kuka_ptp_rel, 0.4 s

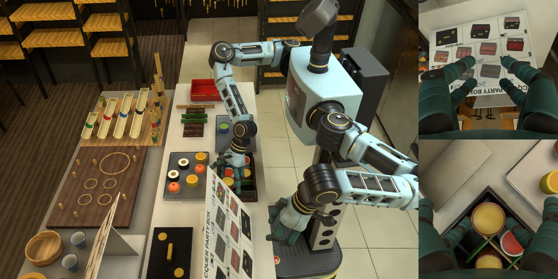R joints 99 2 -121 111 -126 53 0, 379 96 888, 37 28 -88, 60 -80 0, 112, tips 18 -79 124, 19 80 124, -19 33 131, -19 -32 131. L joints 91 124 -69 122 -72 90 71, 298 481 1120, 32 -12 -94, 35 94 0, 34, tips 19 25 131, 19 -25 131, -19 -25 131, -19 25 131. Torso joints 729. Base. Camera 490 948 1898, -5 -73 -68, -99 11 -5

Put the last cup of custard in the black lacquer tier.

R: PTP_REL {A1 -2.55, A2 -0.69, A3 -1.72, A4 -1.73, A5 -2.92, A6 -0.73, A7 1.03}
L: GRIP(33.9)
